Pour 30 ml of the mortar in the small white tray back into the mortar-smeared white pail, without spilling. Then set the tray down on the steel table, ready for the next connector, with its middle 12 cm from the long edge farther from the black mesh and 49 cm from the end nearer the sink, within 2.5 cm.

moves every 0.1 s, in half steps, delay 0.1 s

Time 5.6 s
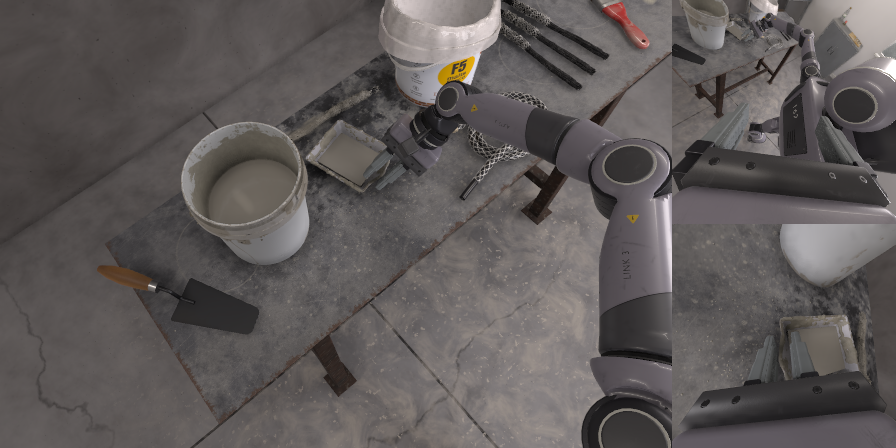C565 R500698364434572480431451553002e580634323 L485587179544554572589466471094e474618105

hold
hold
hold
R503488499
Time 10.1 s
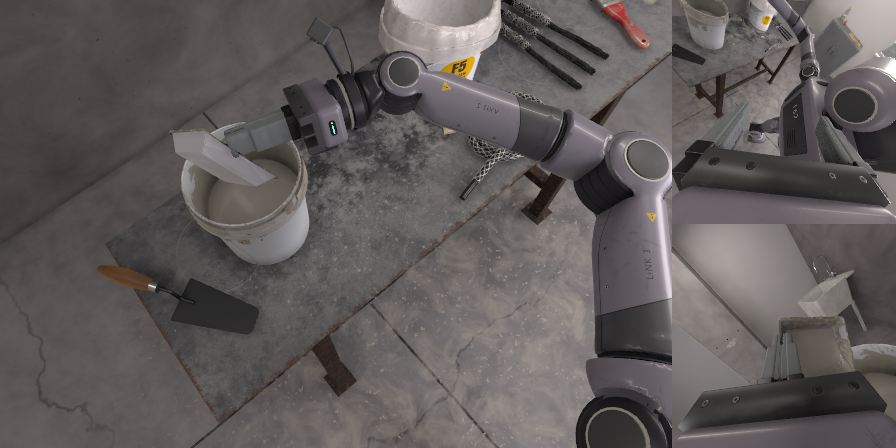C565 R460616331406496466468547582002e578630323 L485587179544554572589466471094e474618105

R514498527476510513500
R515498525478508514500
R514498522480506513500
R513500520481504511500
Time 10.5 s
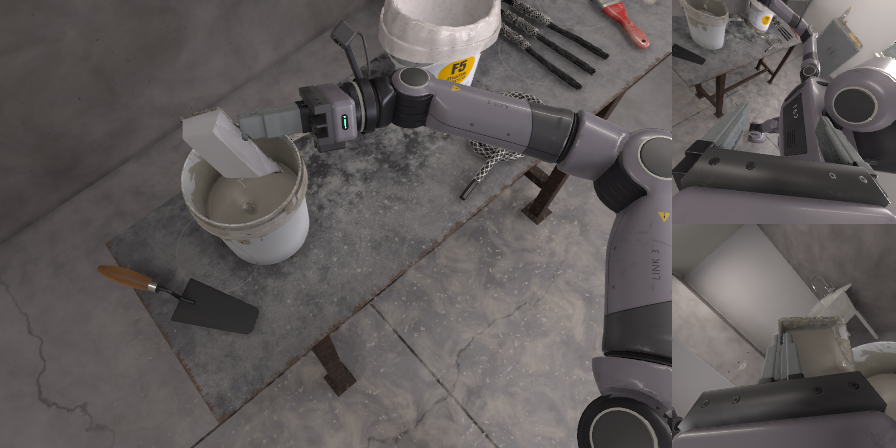C565 R463616337405482474468557576002e581628322 L485587179544554572589466471094e474618105

R512502517483502512500
R510500516486500511500
R508500515487500509500
R509502513489500508500
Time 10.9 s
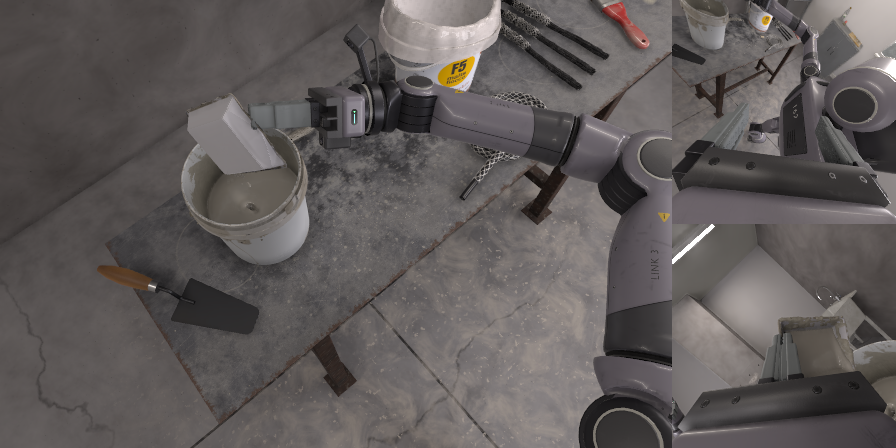C565 R465616341407472477465563569002e582629322 L485587179544554572589466471094e474618105

R508502511490500506500
R508500511490500506500
R508500511490500506500
R506496510493500505500
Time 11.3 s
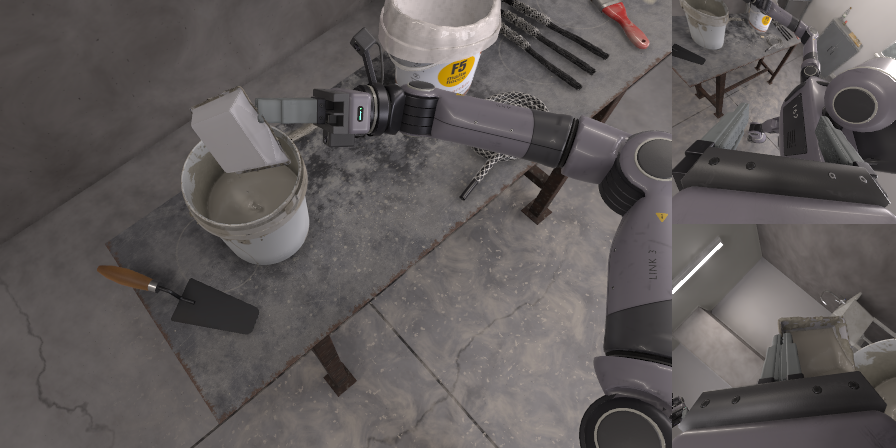C565 R467617343408466480462566564002e582630322 L485587179544554572589466471094e474618105

R502476505
R500462500499500502500
R500490500
R500526500
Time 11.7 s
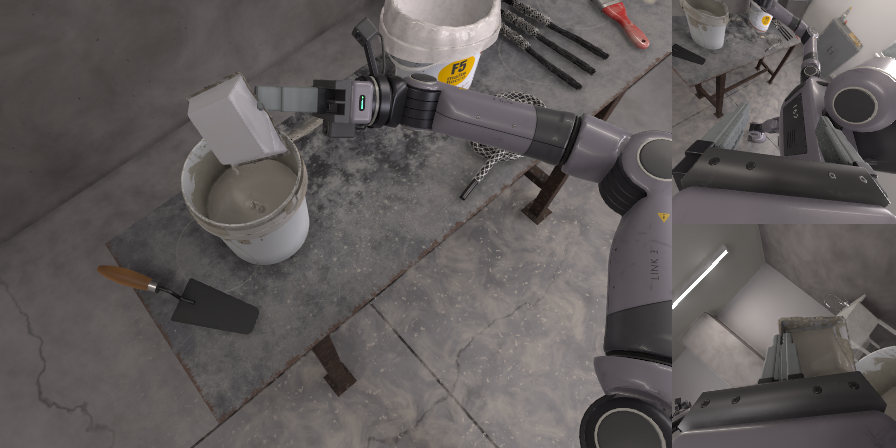C565 R467612344408465480461567563002e582629322 L485587179544554572589466471094e474618105

R499508502
R500474500
R501490498
R501526498
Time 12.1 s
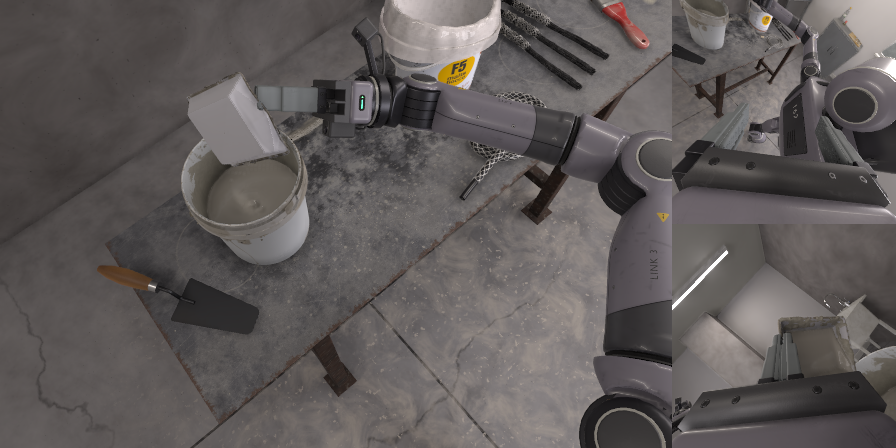C565 R467612344408465480461567563002e582629322 L485587179544554572589466471094e474618105

R499508502
R500472500
R501490498
R501526498
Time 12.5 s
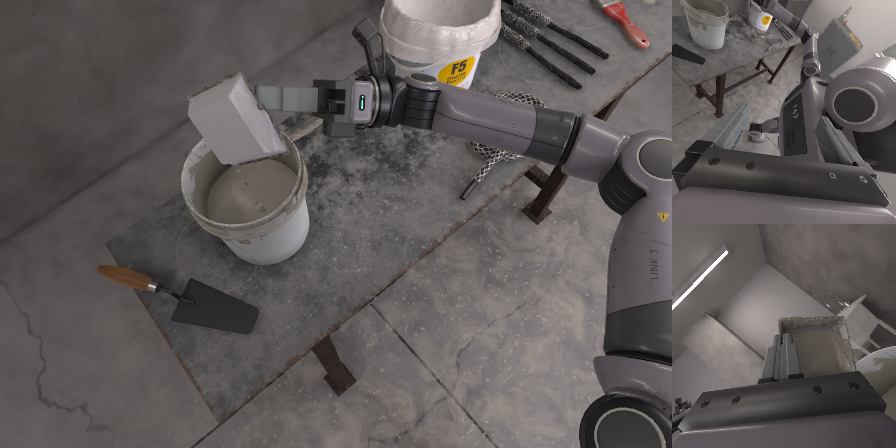C565 R467612343408465480461567563002e582629322 L485587179544554572589466471094e474618105

R499510502
R500474500
R501490498
R500526500
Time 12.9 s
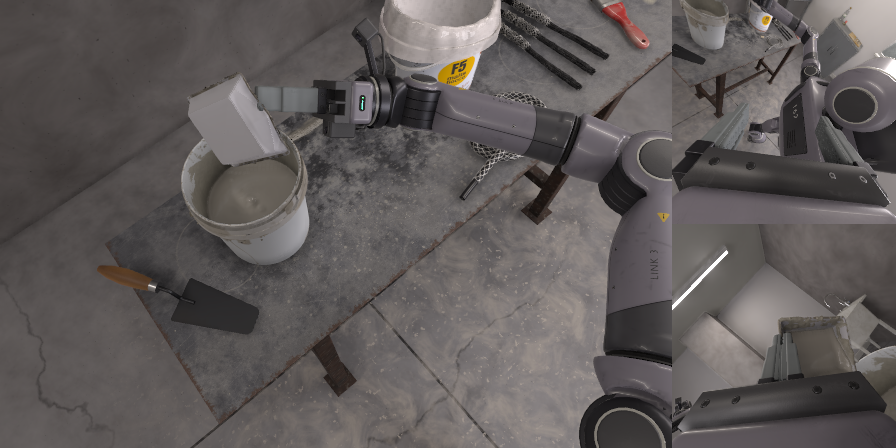C565 R467612343408465480461567563002e582629322 L485587179544554572589466471094e474618105

R499508502
R500472500
R501490498
R500526500
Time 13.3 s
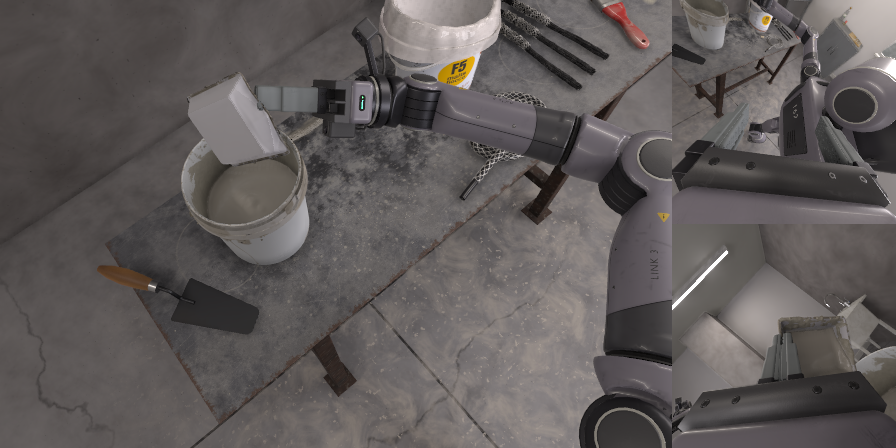C565 R467612343408465480461567563002e582629322 L485587179544554572589466471094e474618105

R499510502
R500472500
R501490498
R500526500
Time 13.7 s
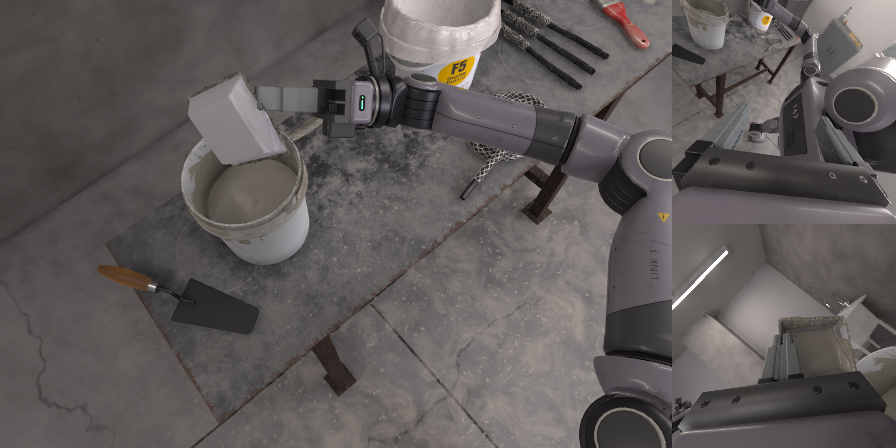C565 R467612343408465480461567563002e582629322 L485587179544554572589466471094e474618105

R499510502
R500472500
R501490498
R500526500
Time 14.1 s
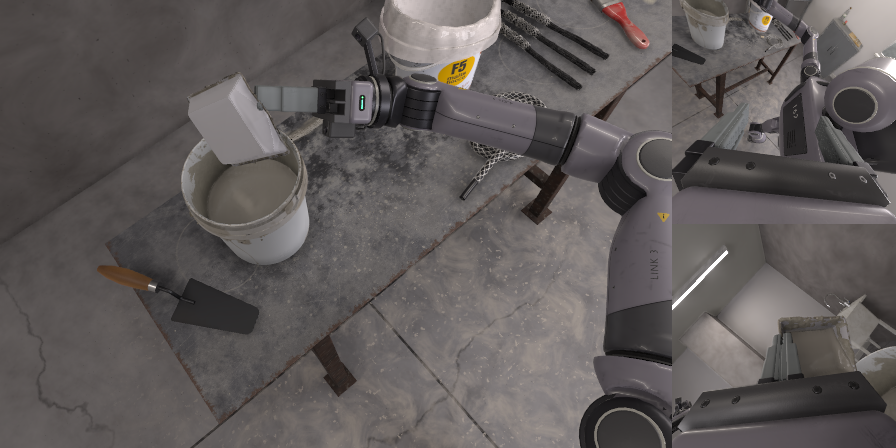C565 R467612343408465480461567563002e582629322 L485587179544554572589466471094e474618105

R499508502
R500474500
R501490498
R500530500
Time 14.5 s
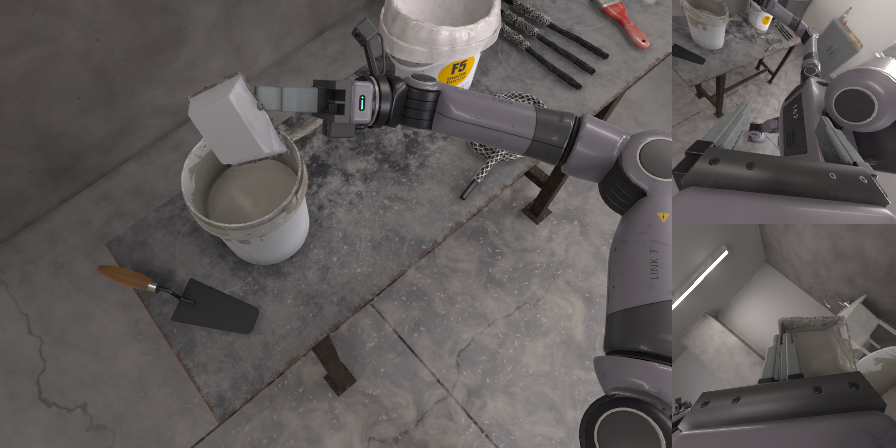C565 R467612343408465480461567563002e582629322 L485587179544554572589466471094e474618105

R499534502
hold
hold
hold
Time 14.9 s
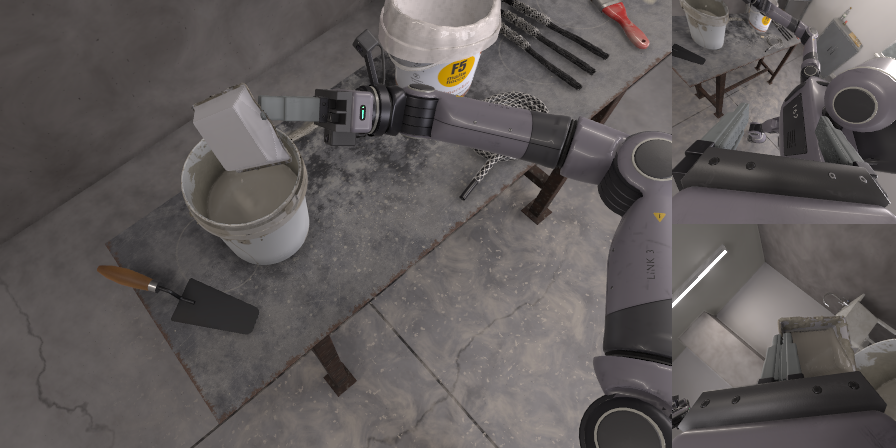C565 R467617344409465480461567563002e582630322 L485587179544554572589466471094e474618105

hold
hold
hold
hold
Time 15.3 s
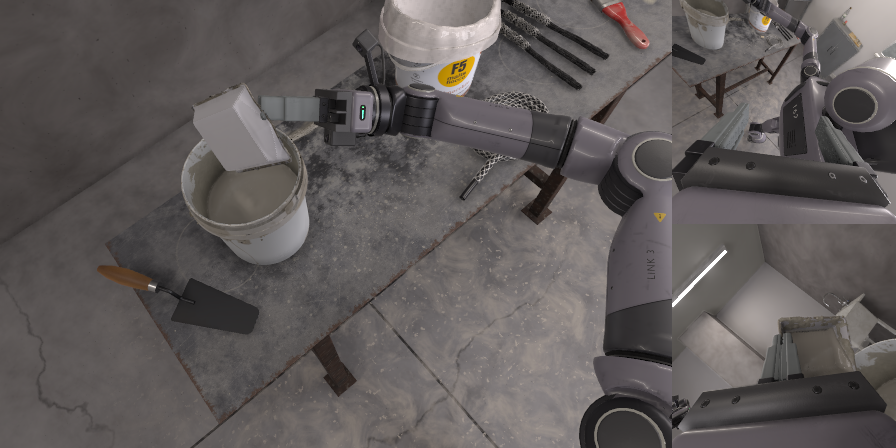C565 R467617344408465480461567563002e582630322 L485587179544554572589466471094e474618105

hold
hold
hold
hold
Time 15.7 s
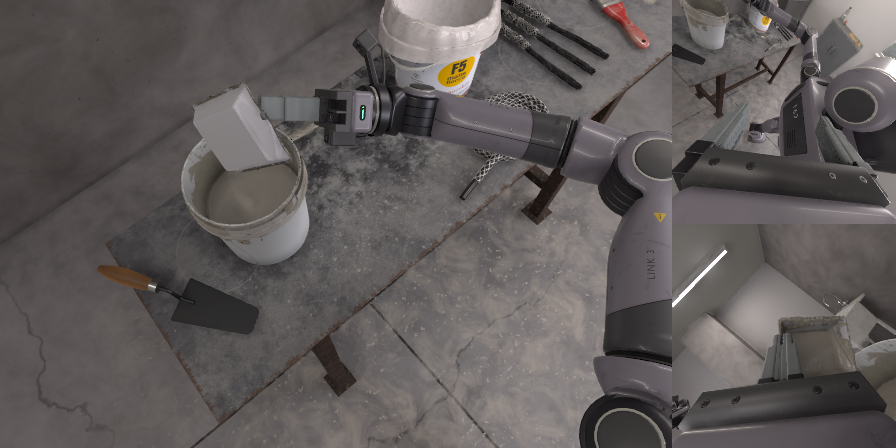C565 R467617344408465480461567563002e582630322 L485587179544554572589466471094e474618105

hold
hold
R500474500
R500458500
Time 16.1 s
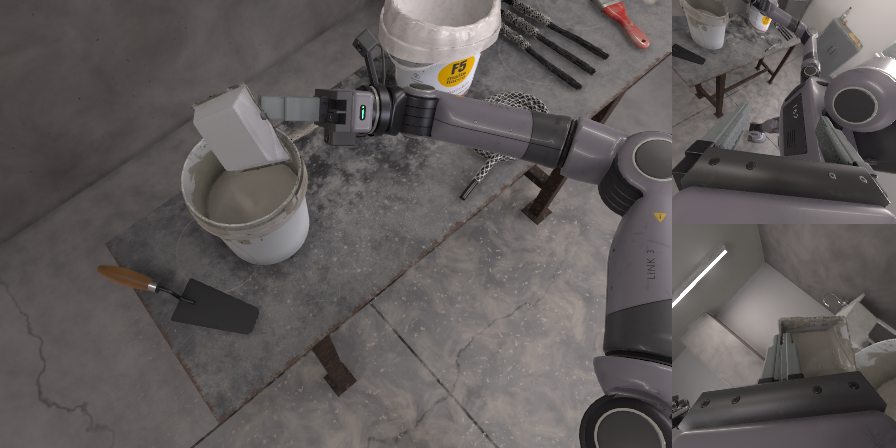C565 R467615344409465480461567563002e582630322 L484587179544554572589466471094e474618105

R502488501
R500528500
R500508500
R500472500
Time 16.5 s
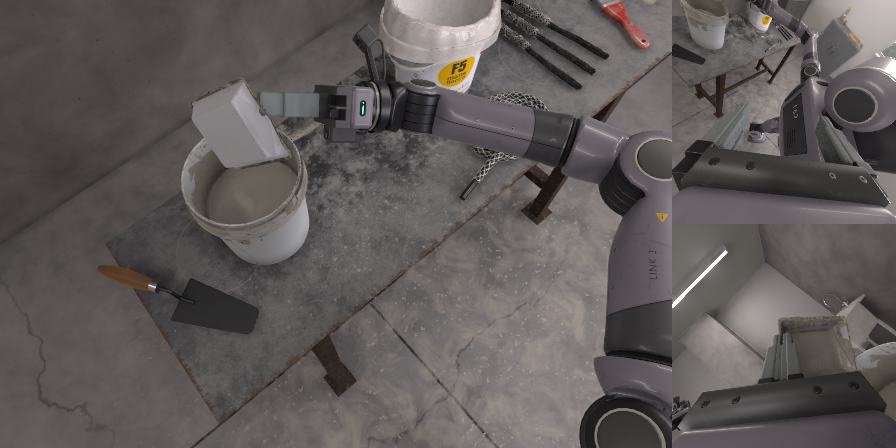C565 R467615344409465480461567563002e582630322 L484587179544554572589466471094e474618105

R501490498
R500528500
R499510502
R500472500
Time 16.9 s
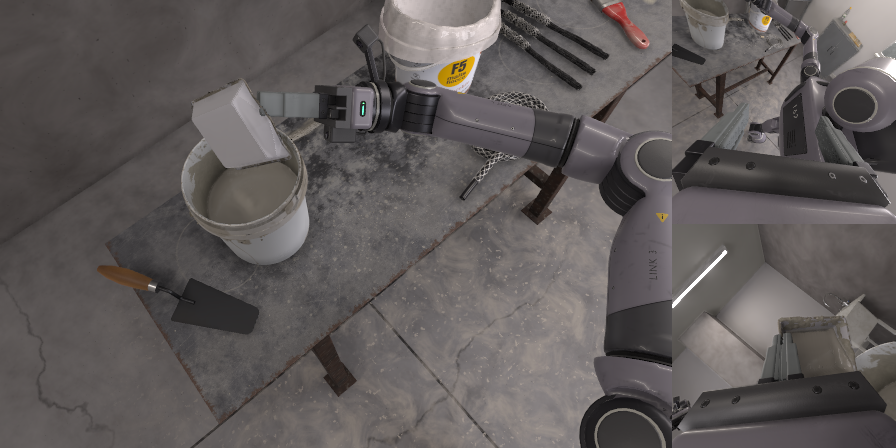C565 R467615344409465480461567563002e582630322 L484587179544554572589466471094e474618105

R501488498
R500526500
R499510502
R500474500
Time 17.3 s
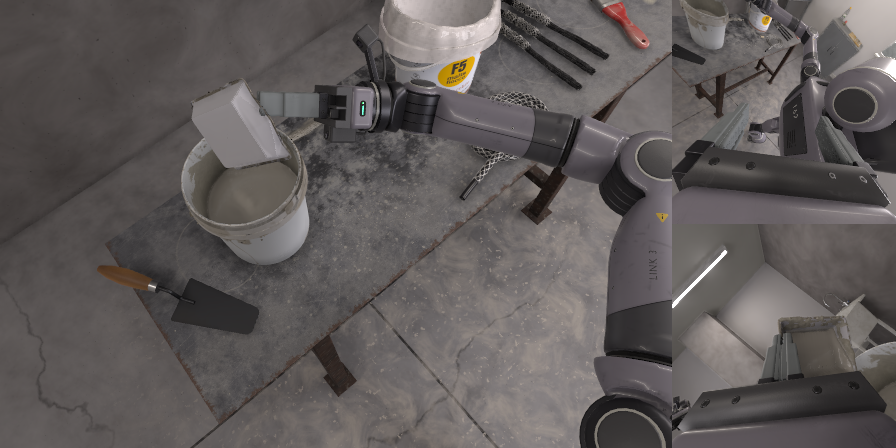C565 R467615344409465480461567563002e582630322 L484587179544554572589466471094e474618105

R501490498
R500526500
R499508502
R500472500
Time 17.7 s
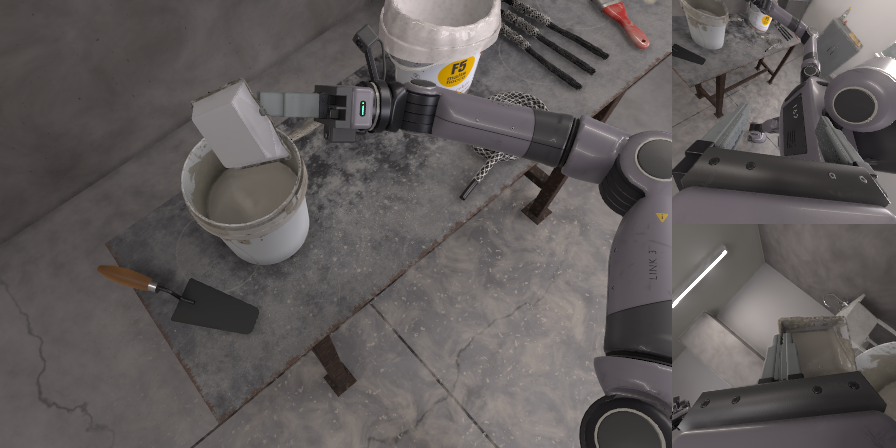C565 R467615344409465480461567563002e582630322 L484587179544554572589466471094e474618105

R501490498
R500526500
R499508502
R500472500
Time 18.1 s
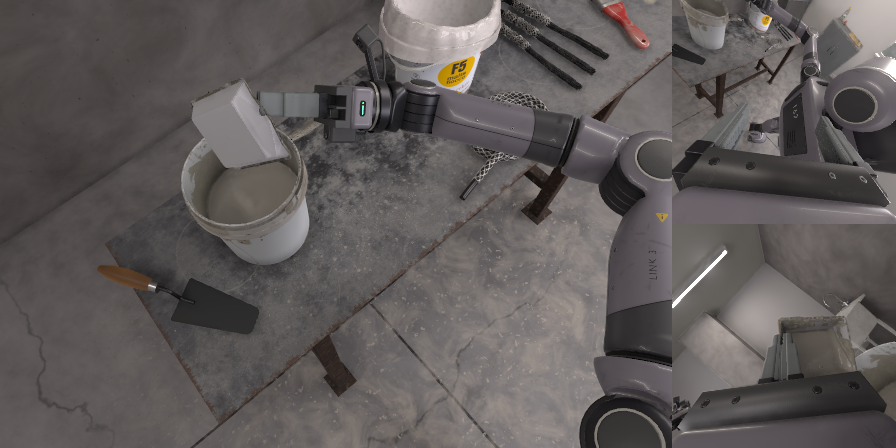C565 R467615344409465480461567563002e582630322 L484587179544554572589466471094e474618105

R501490498
R500528500
R499510502
R500472500
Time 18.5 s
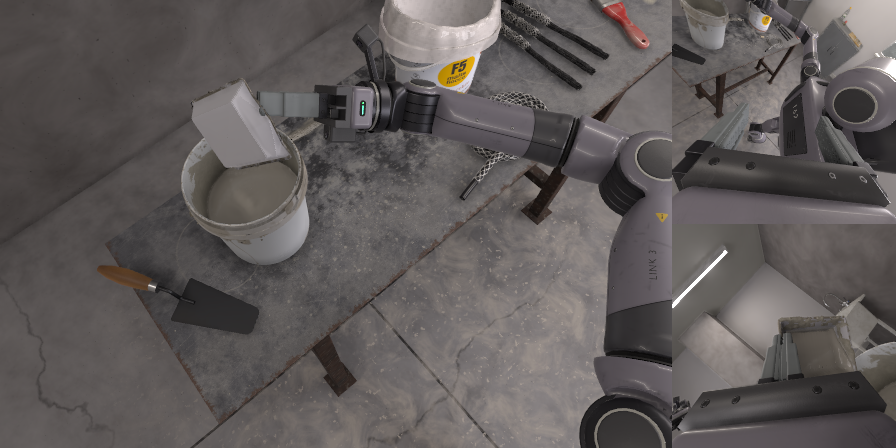C565 R467615344409465480461567563002e582630322 L484587179544554572589466471094e474618105

R501490498
R501526498
R499508502
R500472500
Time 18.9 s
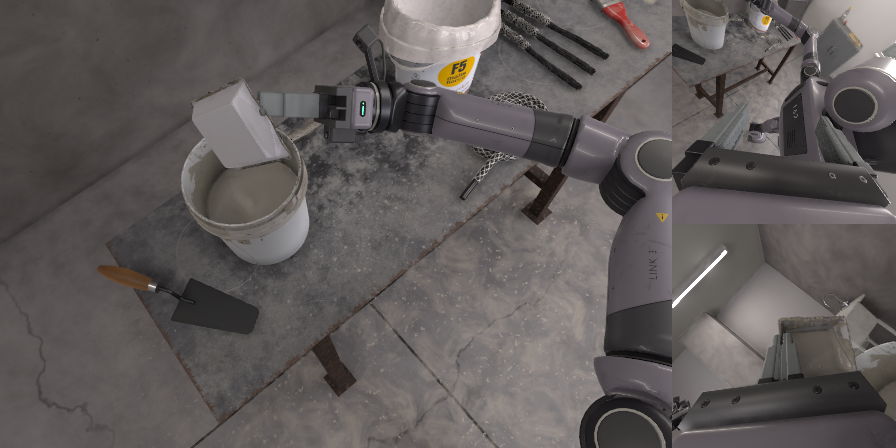C565 R467615344409465480461567563002e582629322 L484587179544554572589466471094e474618105

R501490498
R500530500
R499534502
R500514500
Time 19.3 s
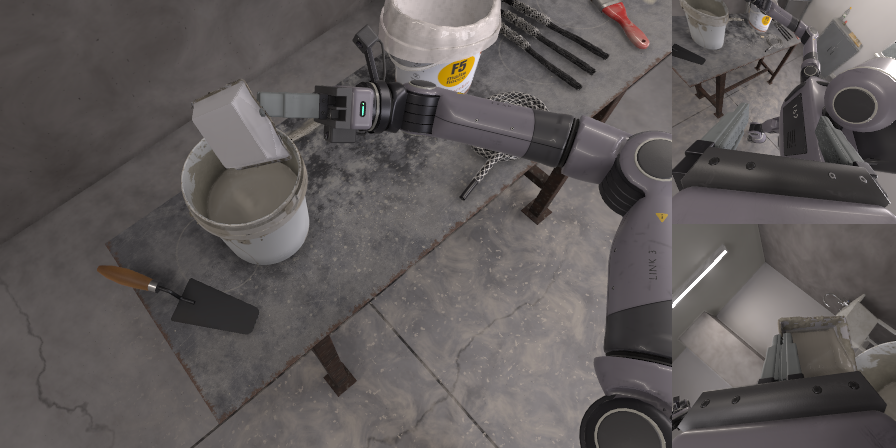C565 R467617344408465480461567563002e582630322 L484587179544554572589466471094e474618105

R501500498
hold
hold
R501500503496500503500
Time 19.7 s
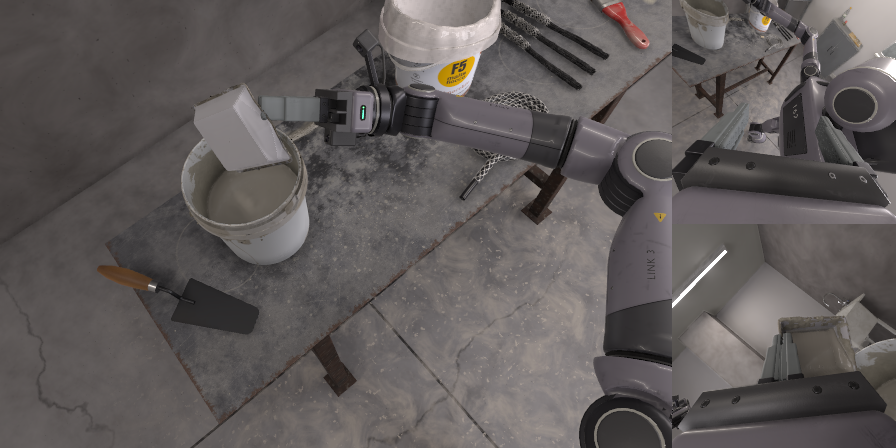C565 R467617344408465480461567563002e582630322 L485587179544554572589466471094e474618105

R500502504493500505500
R500504509490500506500
R499506511490500506500
R500504509490500506500
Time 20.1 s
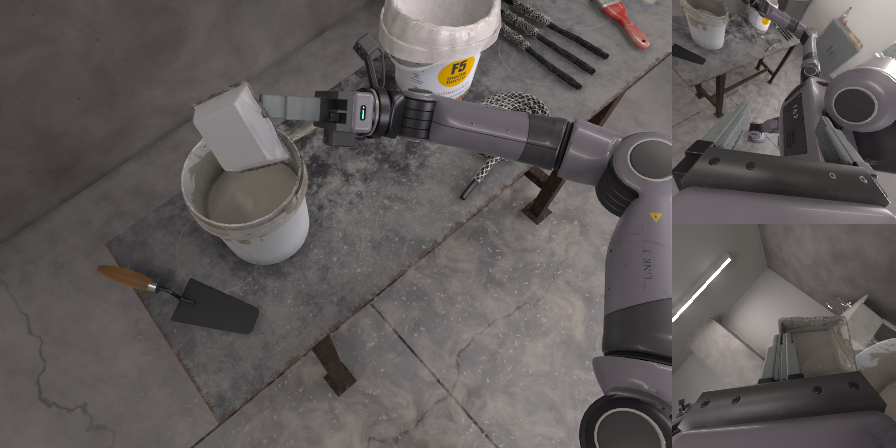C565 R467618346410460482458569559002e581631323 L485587179544554572589466471094e474618105

R500504509490500506500
R500504509490502506500
R500504509490500506500
R501504507489500508500
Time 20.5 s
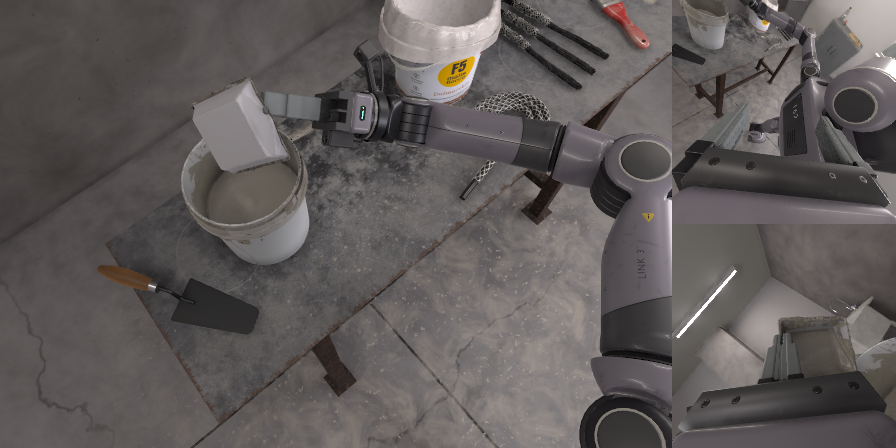C565 R467619347412455486455571554002e580632323 L485587179544554572589466471094e474618105

R500506509489500508500
R500504509490500506500
R502504510490500506500
R500504509490500506500
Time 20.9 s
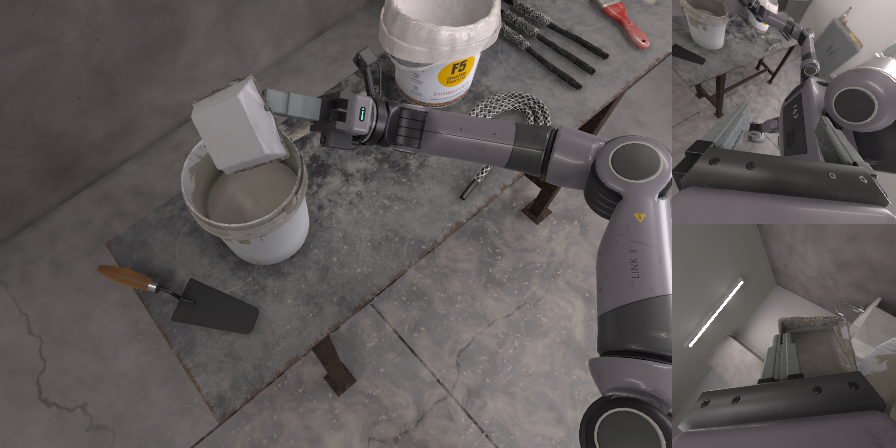C565 R467620350414450490451573548002e578633323 L485587179544554572589466471094e474618105

R499500506493500505500
R500478504496500503500
R501460503
R500488500
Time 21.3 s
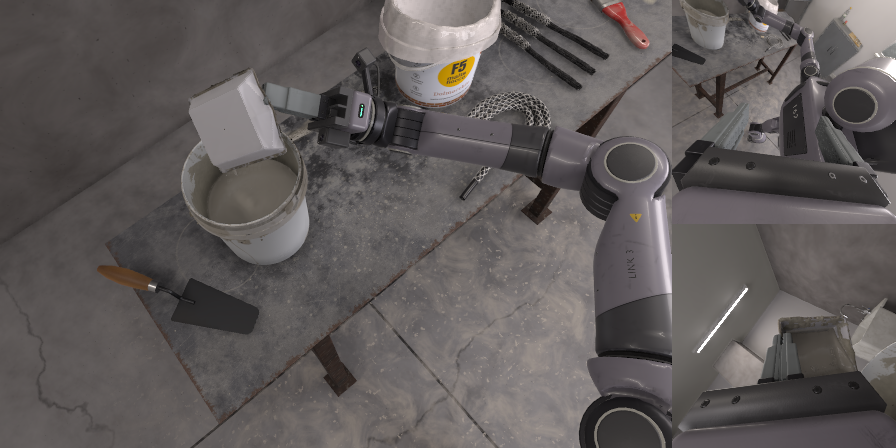C565 R467616351415448491450573546002e578633323 L485587179544554572589466471094e474618105

R501526498
R500508500
R500472500499500502500
R501490498
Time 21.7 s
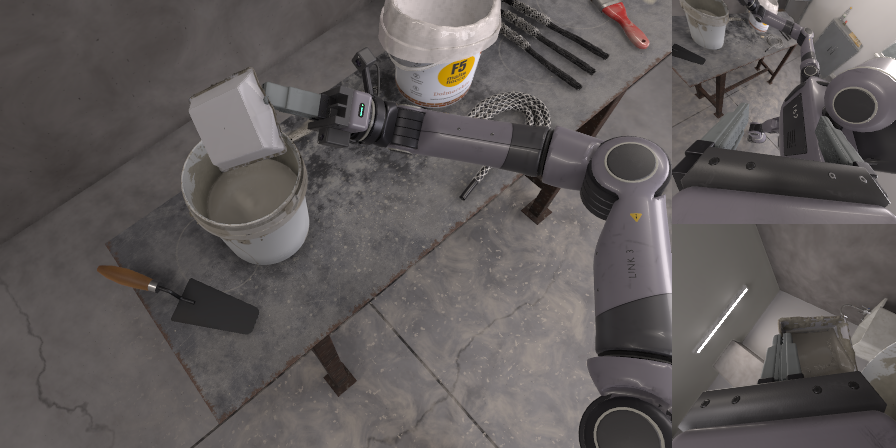C565 R467616351416447491449573545002e578633323 L485587179544554572589466471094e474618105

R500526500
R499510502
R500474500
R501488498
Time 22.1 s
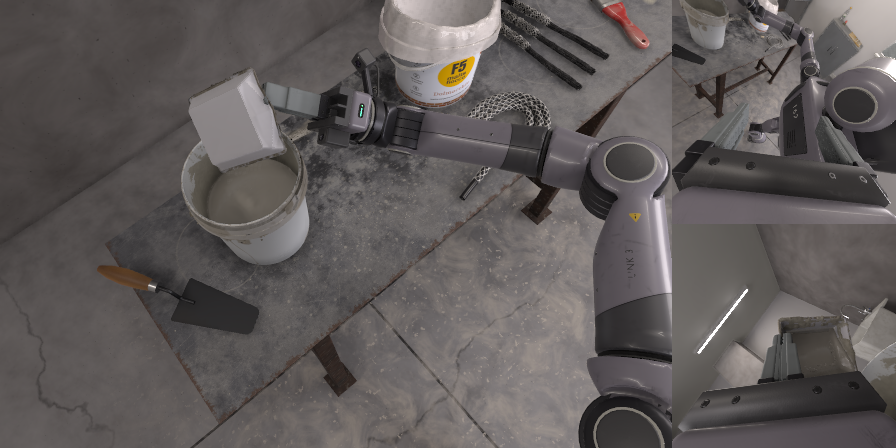C565 R467616351416447492449573545002e578633323 L484587179544554572589466471094e474618105

R500524500
R499510502
R500474500
R501488498
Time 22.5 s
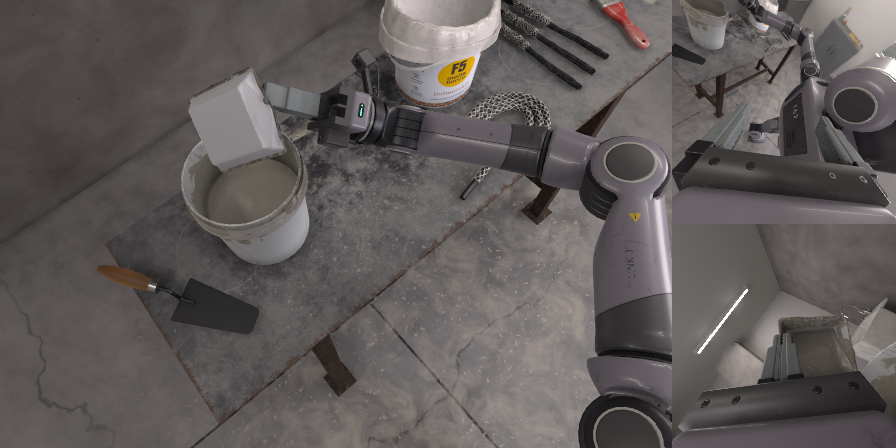C565 R467616351416447492449573545002e578633323 L484587179544554572589466471094e474618105

R501530498
R499536502
hold
hold
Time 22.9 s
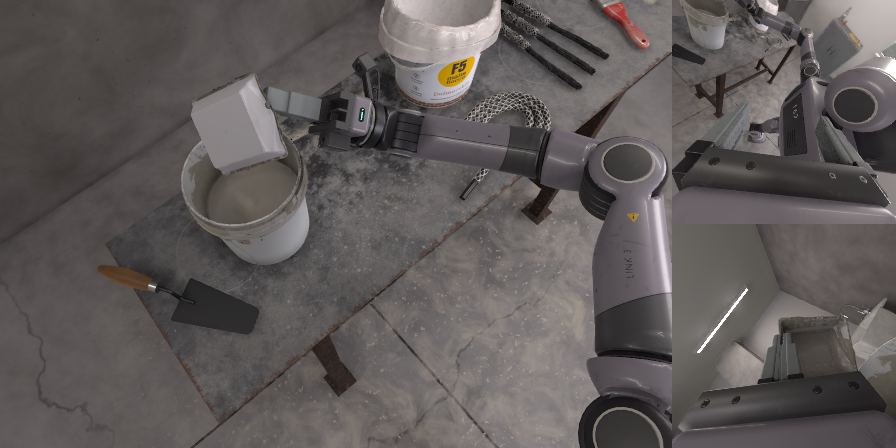C565 R467620351416447492449573545002e577634324 L484587179544554572589466471094e474618105

hold
hold
hold
hold
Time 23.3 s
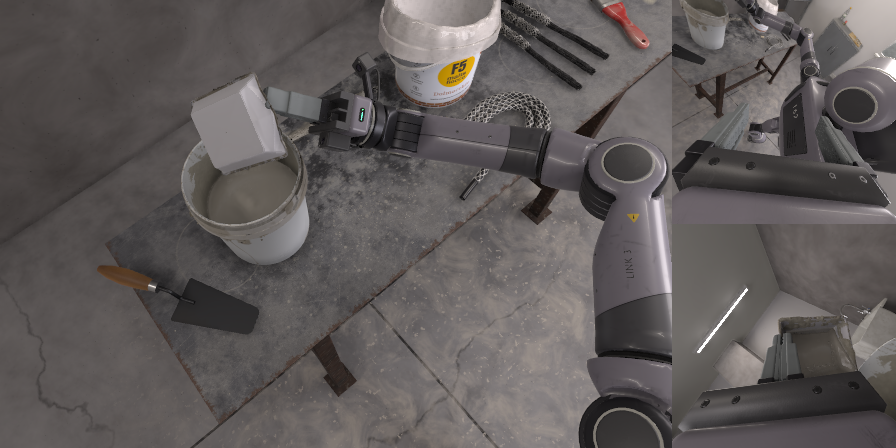C565 R467620351416447492449573545002e577634324 L485587179544554572589466471094e474618105

hold
hold
hold
hold
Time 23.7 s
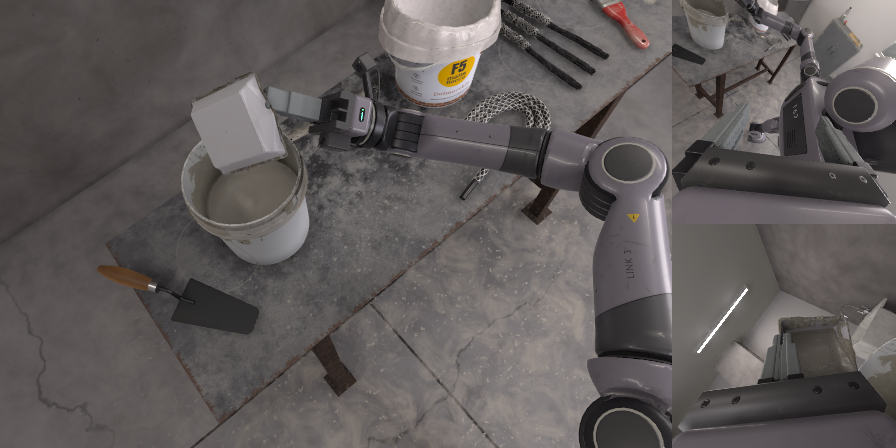C565 R467620351416447492449573545002e577634324 L485587179544554572589466471094e474618105

hold
hold
R497498496504500497500
R495496493510500494500
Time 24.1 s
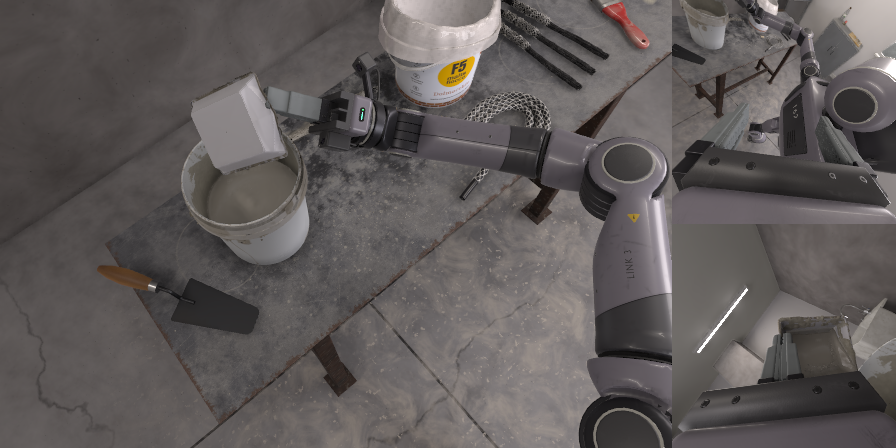C565 R467620350415448491450573546002e577634324 L485587179544554572589466471094e474618105

R493492488516500490500
R492490485519500489500
R491490482520500487500
R489490481520500486500
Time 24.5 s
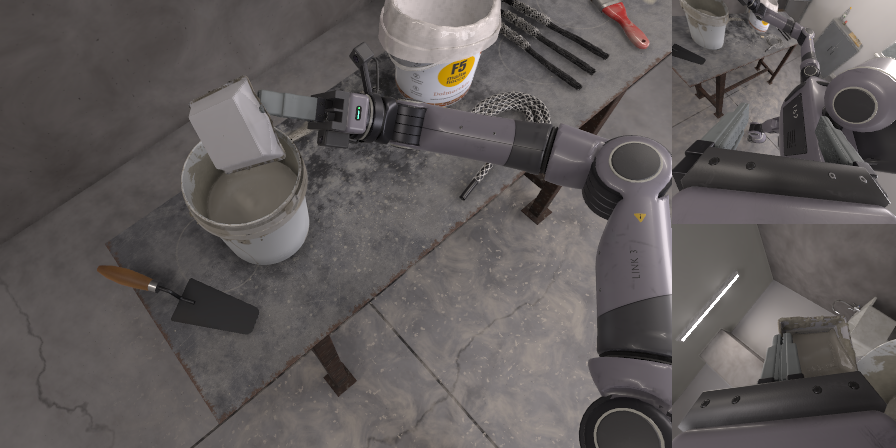C565 R465618347411457485456570556002e579633323 L485587179544554572589466471094e474618105

R489490481520500486500
R491490482520500486500
R494492486517500488500
R495486491512500493500
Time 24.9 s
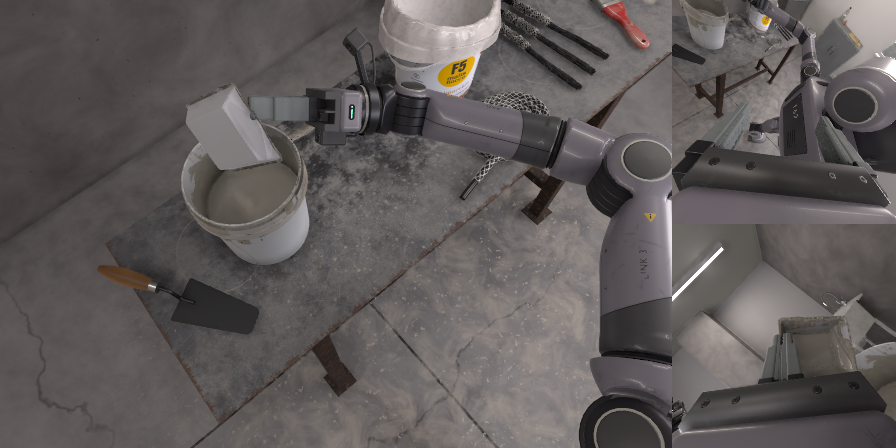C565 R463616343407469479463565566002e580631323 L485587179544554572589466471094e474618105

R495442496e495504502
R496392498e488510503
R500436500
R502546501
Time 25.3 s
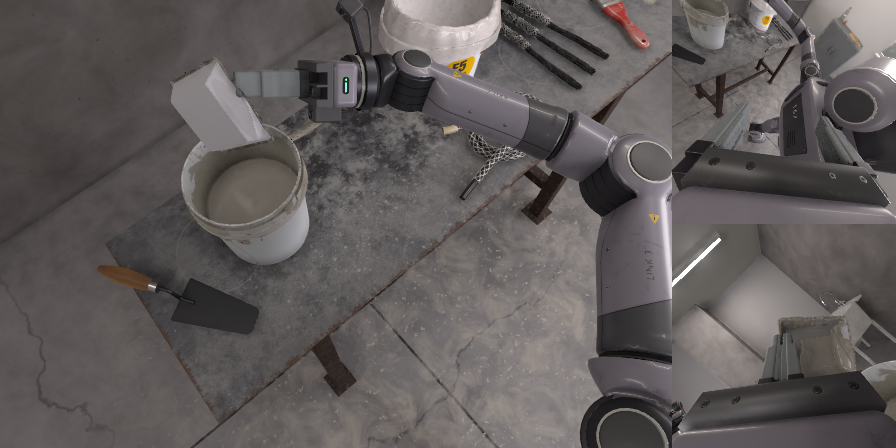C565 R463602342407471478464564568002e578632323 L485587179544554572589466471094e474618105

R501582503
R499496502
R499414497
R501470498
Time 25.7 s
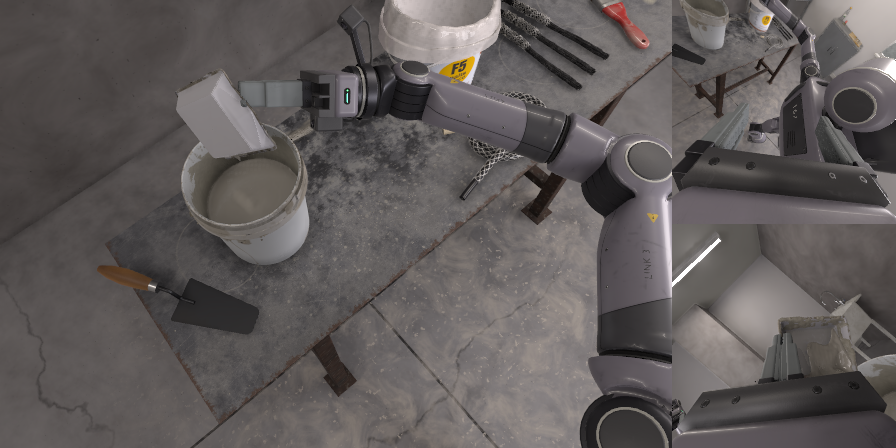C565 R463603343407471478464564568002e578632323 L485587179544554572589466471094e474618105

R500576500500500500500
R500564504
R499460502
R502416496
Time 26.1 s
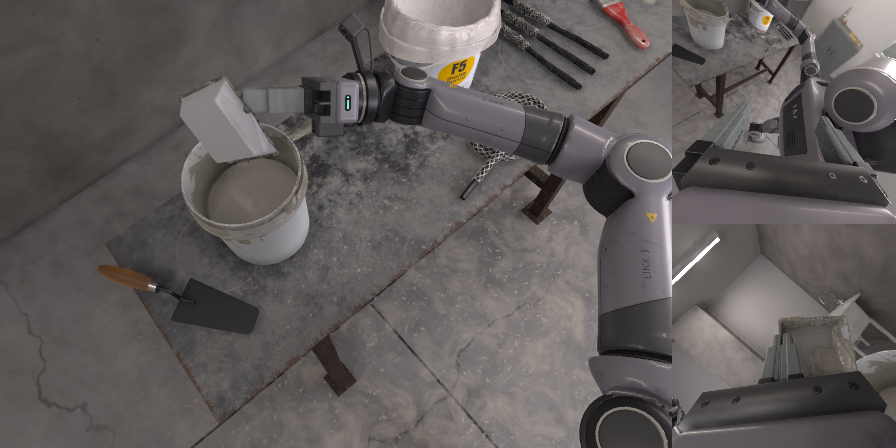C565 R463607343407471478463564568002e579632323 L484587179544554572589466471094e474619105

R501504498
R499588502
R498536504
R500426500
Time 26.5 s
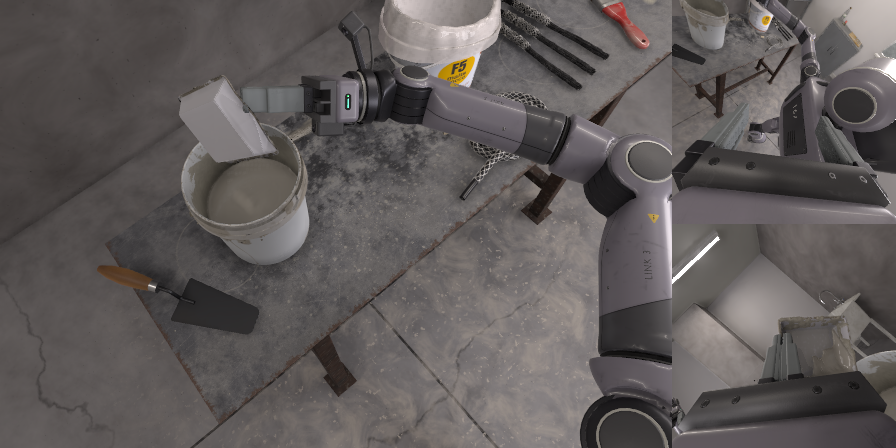C565 R463612343407470478464564568002e579632323 L484587179544554572589466471094e474619105

R502438496
R500546500
R500602504
R501566503
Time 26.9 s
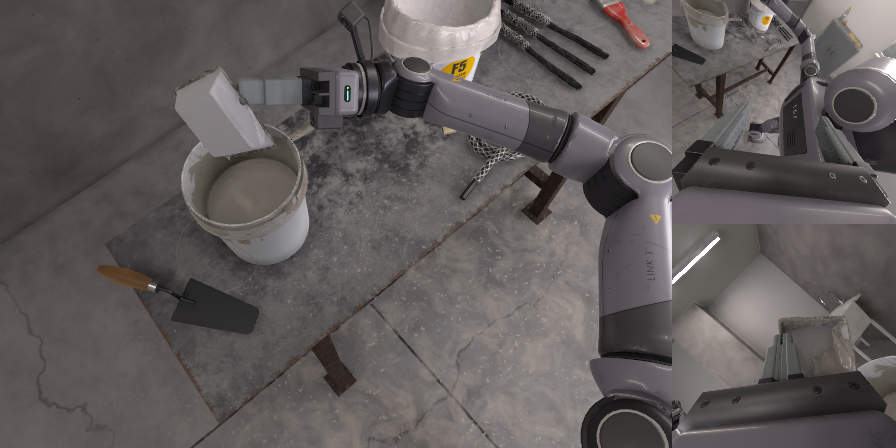C565 R463614343407470478464564568002e579632323 L484587179544554572589466471094e474619105

hold
hold
R499502502
hold
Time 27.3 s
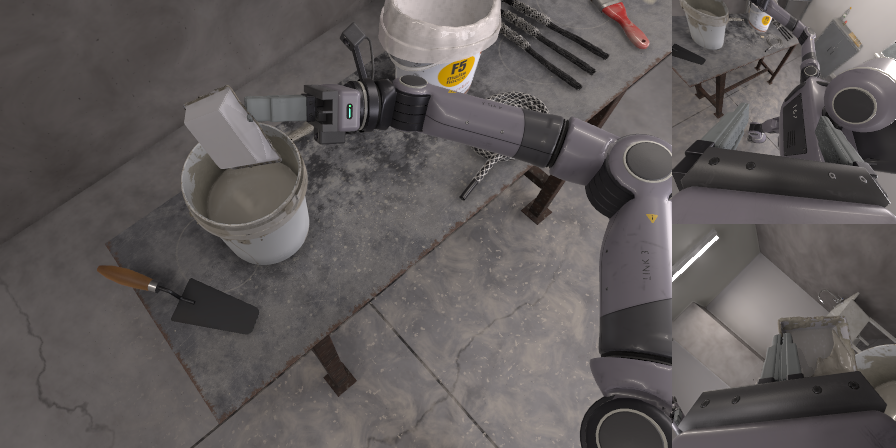C565 R463616343407471478464564568002e579632323 L485587179544554572589466471094e474619105

hold
hold
hold
hold
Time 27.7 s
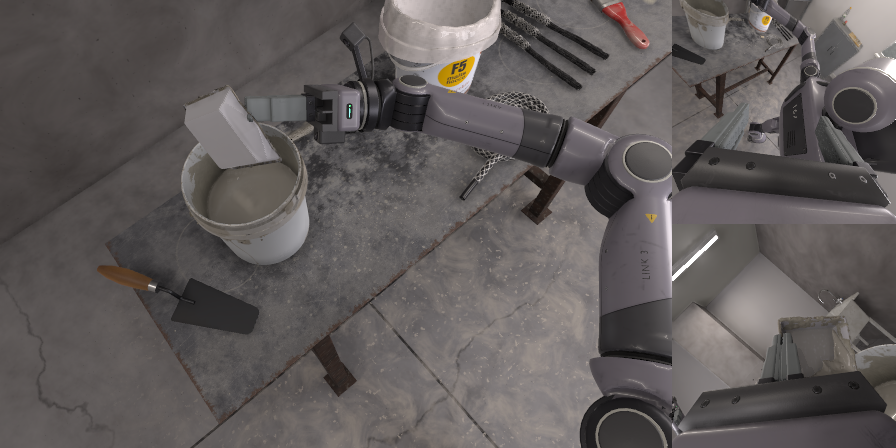C565 R463616343407471478464564568002e579632323 L485587179544554572589466471094e474619105

hold
R502432501497500501500
R503386504495500502500
R505460504496500505500
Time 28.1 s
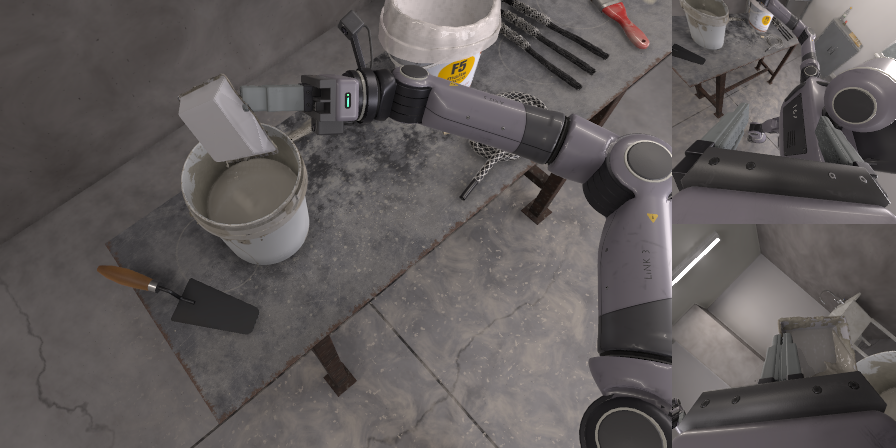C565 R463604343407470478464565567002e579632323 L485587179544554572589466471094e474618105

R504576506496500505500
R504548511494500504500
R505436509494500504500
R504448502496500505500
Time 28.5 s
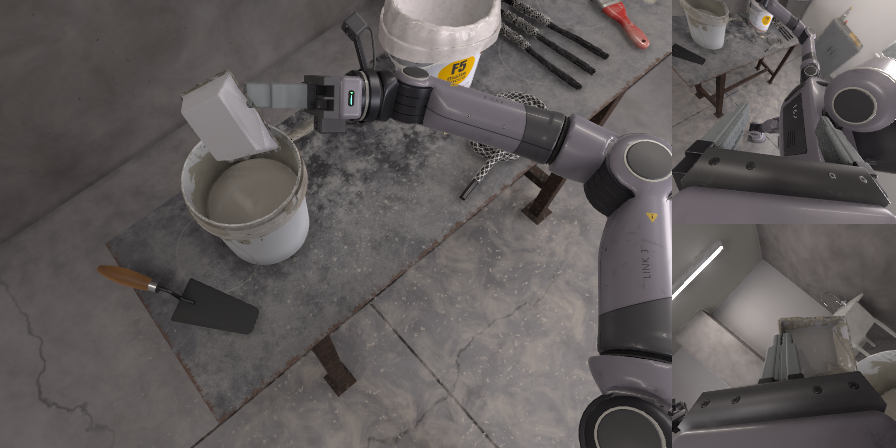C565 R464606345408467479461566564002e579632323 L485587179544554572589466471094e474619105

R505560504496502505500
R502562510495502502500
R504448511494500504500
R505444503496500505500
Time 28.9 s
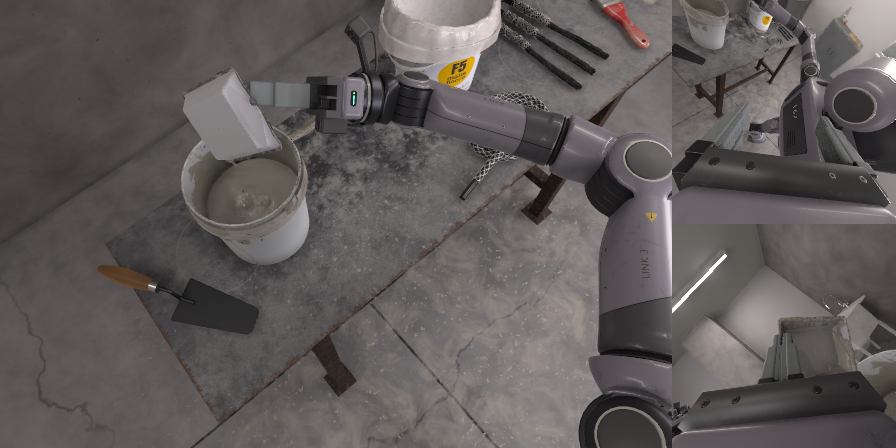C565 R465606346409463481460568562002e579632323 L484587179544554572589466471094e474619105

R505554503496500503500
R503602508497500501500
R501556507
R501512498
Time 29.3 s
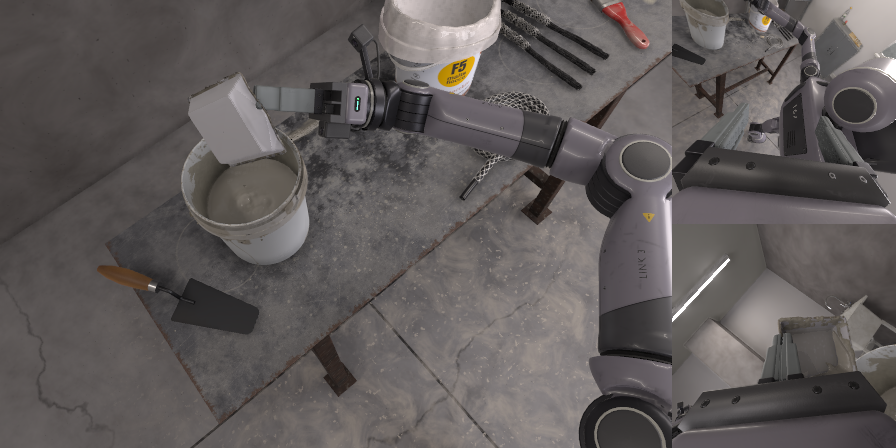C565 R466617347409462482459568560002e579632323 L484587179544554572589466471094e474619105

R499500497500500500500
R500502500
hold
hold
